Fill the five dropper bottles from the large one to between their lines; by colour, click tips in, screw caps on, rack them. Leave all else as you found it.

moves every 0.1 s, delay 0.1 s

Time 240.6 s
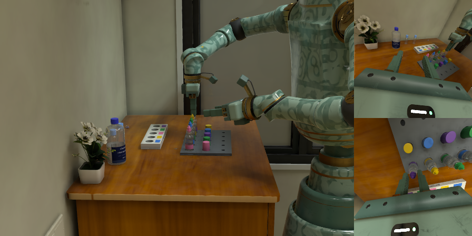C514 R514608685500600500490500401024e564528731 L525581584424521562564500577052e601558487

R500486500500499500500
R500483500500494500500
R500484500500486500500
R500490500500471500500
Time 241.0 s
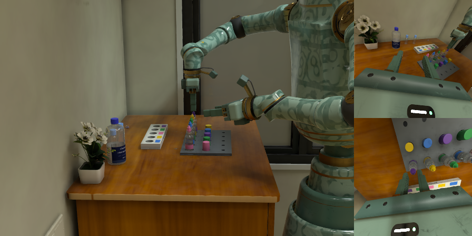C514 R514602686500600500496500400024e565526731 L525581584424521562564500577052e601558487

R501497497500458500503
R502500488499449500500
R504500478499445500503e488494491
R506499466500443500500e482494485
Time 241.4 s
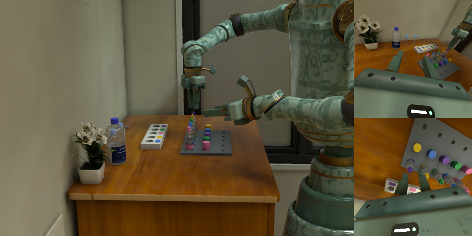C514 R515601681500600500566500425030e562523730 L525581584424521562563500577052e601558487

R508499456500443500505e477496479
R509500451499443500500e474497474
R509500450499443500503
R509499450499443500500
